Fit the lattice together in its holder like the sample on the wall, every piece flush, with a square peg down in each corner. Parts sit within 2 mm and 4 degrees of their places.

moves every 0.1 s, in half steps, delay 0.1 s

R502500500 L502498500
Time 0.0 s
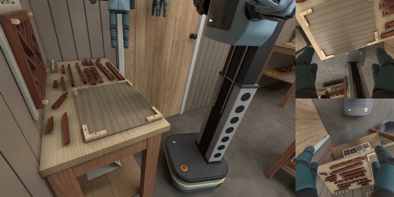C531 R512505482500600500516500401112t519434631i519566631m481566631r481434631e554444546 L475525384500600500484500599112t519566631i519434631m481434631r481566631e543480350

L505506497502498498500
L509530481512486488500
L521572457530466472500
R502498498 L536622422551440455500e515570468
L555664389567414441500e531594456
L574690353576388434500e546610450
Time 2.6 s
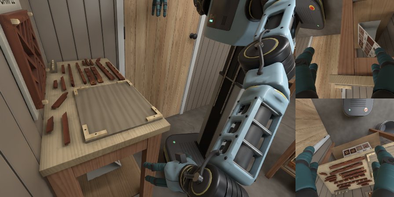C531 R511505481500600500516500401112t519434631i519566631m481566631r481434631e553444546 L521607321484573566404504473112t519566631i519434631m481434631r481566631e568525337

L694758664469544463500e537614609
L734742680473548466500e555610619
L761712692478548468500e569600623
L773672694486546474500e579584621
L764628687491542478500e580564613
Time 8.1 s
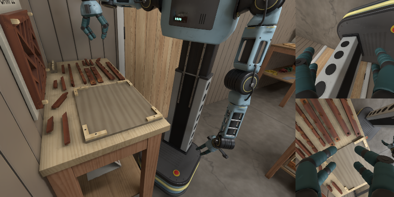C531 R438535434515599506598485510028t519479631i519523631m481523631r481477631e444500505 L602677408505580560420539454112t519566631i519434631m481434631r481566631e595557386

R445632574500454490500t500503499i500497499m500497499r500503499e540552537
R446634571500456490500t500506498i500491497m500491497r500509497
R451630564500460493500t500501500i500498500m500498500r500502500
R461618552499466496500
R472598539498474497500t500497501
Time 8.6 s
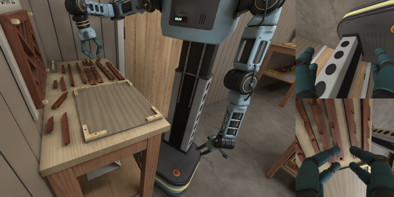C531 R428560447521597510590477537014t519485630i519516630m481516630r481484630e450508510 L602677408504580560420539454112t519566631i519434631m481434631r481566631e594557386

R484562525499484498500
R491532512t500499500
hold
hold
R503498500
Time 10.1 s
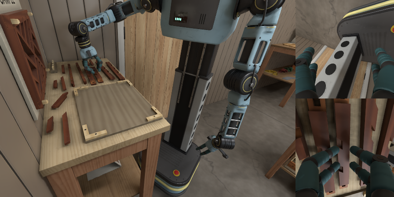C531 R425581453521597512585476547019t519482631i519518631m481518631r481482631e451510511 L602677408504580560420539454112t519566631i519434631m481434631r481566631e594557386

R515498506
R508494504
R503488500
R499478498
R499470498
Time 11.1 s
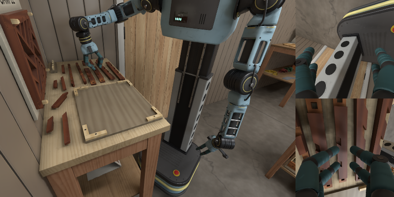C531 R427575454521597512585476547019t519482631i519518631m481518631r481482631e453511513 L602677408504580560420539454112t519566631i519434631m481434631r481566631e594557386

hold
hold
R504498499
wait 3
R508494494495500506500t500494500i500506500m500506500r500494500
R515492486491500514500
R525496474484498529500
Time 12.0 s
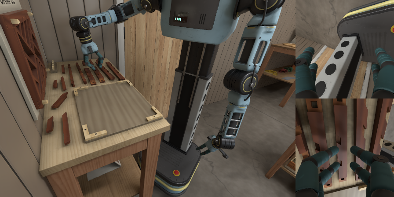C531 R427575453519597511585478547024t519480631i519520631m481520631r481480631e453511513 L602677408504580560420539454112t519566631i519434631m481434631r481566631e594557386

R532500463479498538500
R532506463477498540500
R526508471481500532500
R517506482487500520500
hold
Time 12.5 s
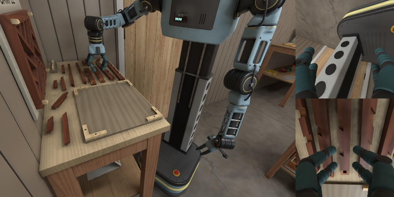C531 R432576447496600498587504549031t519476631i519523631m481524631r481476631e462516518 L602677408504580560420539454112t519566631i519434631m481434631r481566631e594557386

hold
hold
hold
R498504504
R495508506
R495518506
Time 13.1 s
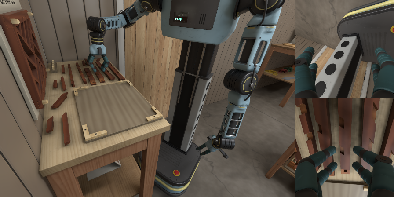C531 R432576446494600496587507549031t519476631i519523631m481524631r481476631e464517519 L602677408504580560420539454112t519566631i519434631m481434631r481566631e594557386

R498524504
R501528502
R503530500
R501524502
R501518502t500505500i500494500m500494500r500506500
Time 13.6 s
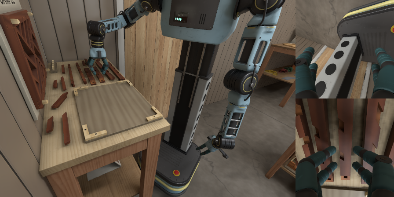C531 R431581447494600496587507549031t519476631i519523631m481524631r481476631e464518519 L602677408504580560420539454112t519566631i519434631m481434631r481566631e594557386

R502510499
R502506499t500505500e493494498
Ri500499500r500501500 Le508500504
Rt500504499i500493498m500493498r500507498
Rt500507497i500486495m500487495r500513495
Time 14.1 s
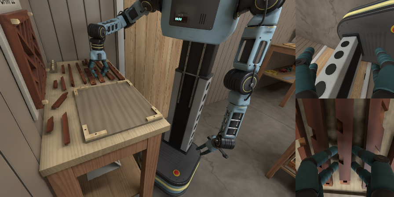C531 R431584447494600496587507549023t519480631i519520632m481520632r481480632e464517519 L602677408504580560420539454112t519566631i519434631m481434631r481566631e595557386

Rt500510496i500481493m500482493r500518493
R503494500i500483493
R503484500
R503472500
R503464500
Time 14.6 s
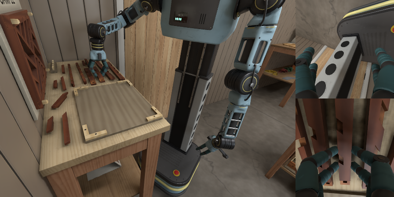C531 R431583447494600496587507549021t519482630i519518631m481518631r481481631e464517519 L602677408504580560420539454112t519566631i519434631m481434631r481566631e595558387

R502464499
R502468499
R502478499502500499500
hold
hold
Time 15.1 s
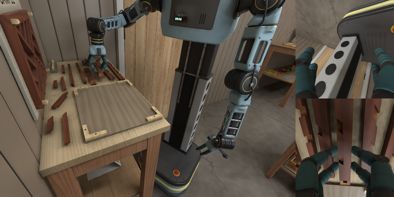C531 R431577447494600496587507549021t519482630i519518631m481518631r481481631e464517519 L602677408504580560420539454112t519566631i519434631m481434631r481566631e595558387

hold
hold
R513488490500486500500
R525476476500468500500
R545472454500440500500
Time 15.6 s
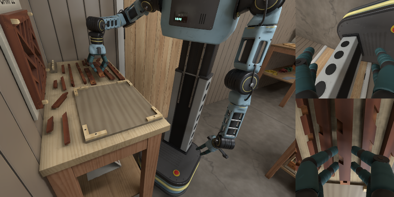C531 R433575446494600496583507555021t519482630i519518631m481518631r481481631e463516519 L602677408504580560420539454112t519566631i519434631m481434631r481566631e595558387

R561476434500414500500
R570484420500396500500
R574490415500388500500e401406431
R569494416499384498500e386346398
R563498423499384498500e396310361
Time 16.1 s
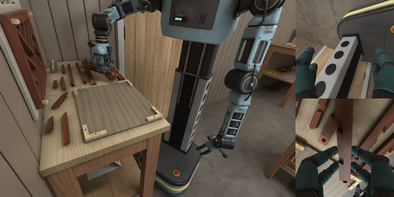C531 R444572432497600494537506593021t519482630i519518631m481518631r481481631e451507512 L602677408504580560420539454112t519566631i519434631m481434631r481566631e595558387

R557504425500386497500e421324337
R554512425500390497500e452378339
R544520435498408497500e474434365
R534526452498432497500e488464397
R520520473496460498500e494482439
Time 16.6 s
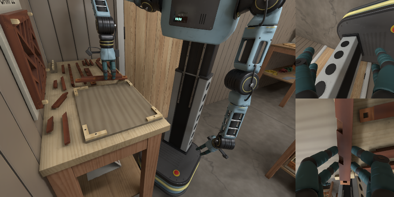C531 R455575416502600496459505591021t519482630i519518631m481518631r481482631e434474477 L602677408505580560420539454112t519566631i519434631m481434631r481566631e595558387

Le499500498
R505502496
hold
hold
hold
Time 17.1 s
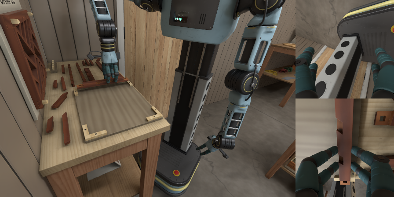C531 R456576415503600495452506587021t519482630i519518631m481518631r481482631e434473473 L602677408504580560420539454112t519566631i519434631m481434631r481566631e595557387

R500508500498500504500
R499516498495500506500e500494480
R499520498e501490472 Le500500500
R502516499e502488473
R504510502
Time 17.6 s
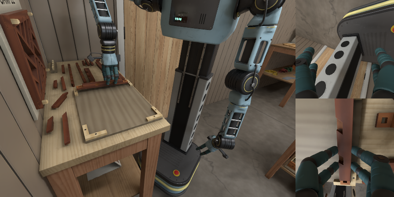C531 R456579414501600492452507587021t519482630i519518631m481518631r481482631e434473471 L602677408504580560420539454112t519566631i519434631m481434631r481566631e596557387

R505504504
R505504504502500499500
R505506504502500496500
R501508504504500495500
R496508505
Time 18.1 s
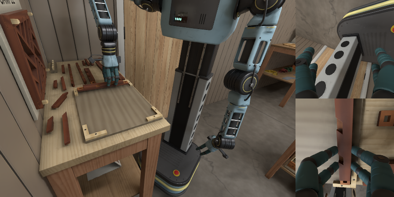C531 R456581415502600493452507587021t519481630i519518631m481518631r481481631e434472469 L602677408504580560420539454112t519566631i519434631m481434631r481566631e594557386

hold
R500504503
hold
hold
hold
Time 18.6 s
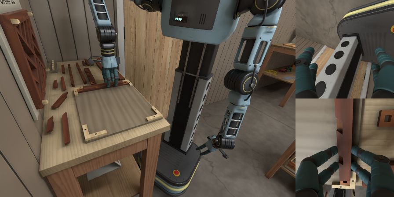C531 R456582415503600494452507587022t519481630i519519631m481519631r481481631e434473469 L602677408504580560420539454112t519566631i519434631m481434631r481566631e594557386

Rt500505498i500492497m500492497r500508497
Rt500501500i500501500m500501500r500501500
Rt500498500i500502500m500502500r500498500
Rt500496500i500504500m500504500r500496500
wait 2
Ri500502500m500502500r500498500
hold
R503490500
R503474500t500499501i500501500m500501500
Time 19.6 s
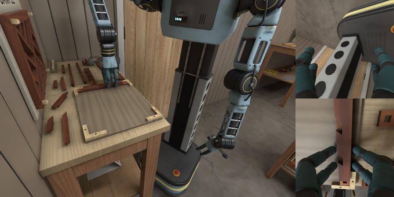C531 R456582415503600494452507587030t519477630i519523631m481523631r481476631e434473468 L602677408504580560420539454112t519566631i519434631m481434631r481566631e594558386

R501468502
hold
hold
hold
R503498500
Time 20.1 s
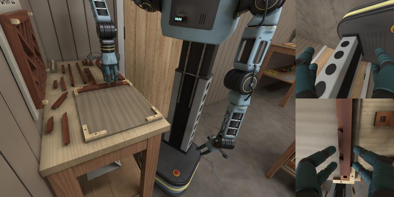C531 R456578415503600494452507587032t519476631i519524631m481524631r481476631e435471471 L602677408504580560420539454112t519566631i519434631m481434631r481566631e594558386

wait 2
Re496522518
Re492544536 Le507500502
Re492560546
Re494562545
R500500503500500500500
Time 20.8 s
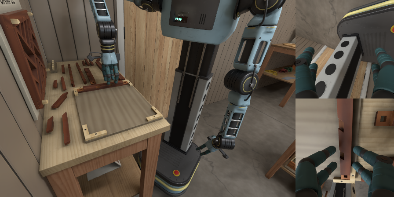C531 R456578415503600494452507587032t519476631i519524631m481524631r481476631e434476475 L602677408504580560421539454112t519566631i519434631m481434631r481566631e595558386

hold
hold
R502498499
hold
hold
R501476502
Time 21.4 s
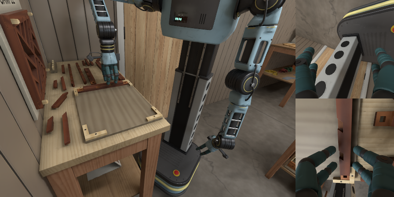C531 R456578415503600494452507587032t519476631i519524631m481524631r481476631e433482479 L602677408504580560420539454112t519566631i519434631m481434631r481566631e596557387

R501456502e506484518
R503452500e506478518 Le493500498
R503464500e506478508
R503480500e504486502 Le494500499
Re502492499
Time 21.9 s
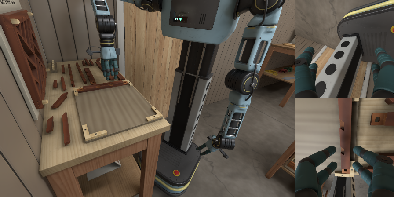C531 R456571415503600494452507587032t519476631i519524631m481524631r481476631e434479482 L602677408504580560420539454112t519566631i519434631m481434631r481566631e595557386

hold
hold
hold
hold
B501504499
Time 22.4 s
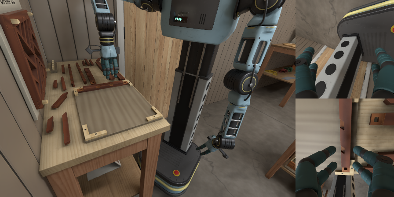C531 R456570415503600494452507587032t519476631i519524631m481524631r481476631e434478482 L602677408504580560420539454112t519566631i519434631m481434631r481566631e594558386

B504514497
B507524495
B508525495
B505516497
hold
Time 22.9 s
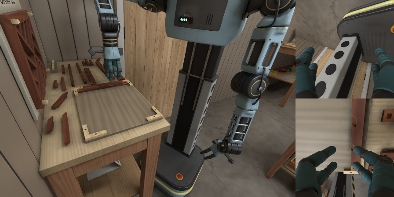C531 R462570408503600494453506588032t519476631i519524631m481524631r481476631e440478476 L607677400505580560420539455112t519566631i519434631m481434631r481566631e599558379

R493502513
hold
hold
hold
hold
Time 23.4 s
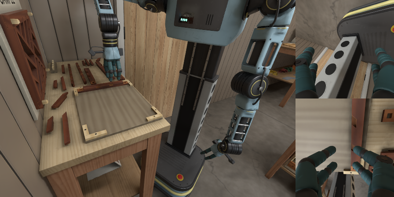C531 R461570409503600494453507588032t519476631i519524631m481524631r481476631e441478476 L607677400505580560420539455112t519566631i519434631m481434631r481566631e599558378

hold
hold
R485488517500514500500e505500524
R469478532501532502500e514508555 Le500500500
R440476556500560503500
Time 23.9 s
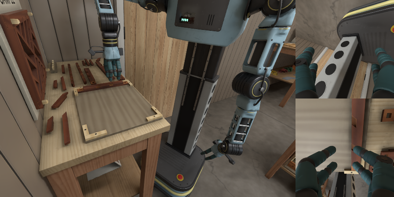C531 R460569410503600494456506590032t519476631i519524631m481524631r481476631e441478477 L607677400505580560420539455112t519566631i519434631m481434631r481566631e599558378

R420482579499582506500
R402496596498600504500e595694654
R396508608497608502500e615688621
R388518617498614501500e615640583 Le500500500
R386522621500618503500
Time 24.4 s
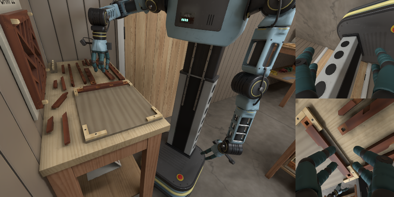C531 R441567426497600491515509598032t519476631i519524631m481524631r481476631e455504504 L607677400505580560420539455112t519566631i519434631m481434631r481566631e599558378

R385528619498618504500
R389534615496614505500
R408540596496594505500
R432542572496570505500
R460530543498542504500
